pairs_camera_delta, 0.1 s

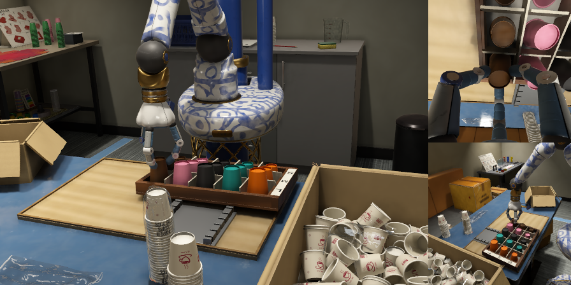R -137 44 1197, 2 96 29, 68 20 -71, 33, tips 0 -25 146, 22 12 145, -21 11 146. Base. Camera 546, -4 -94 -34

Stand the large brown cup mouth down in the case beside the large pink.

position x=+0 y=+4 z=+1 rotation rx=-0.1 ry=+0.0 rz=+0.0 grip=-15 thumb thumb_x=+0 thumb_y=+1 thumb_z=-1 index index_x=-2 index_y=-1 index_z=-1 middle middle_x=+2 middle_y=-1 middle_z=-1 | base forward=+0 left=+0 turn_left=+0.0
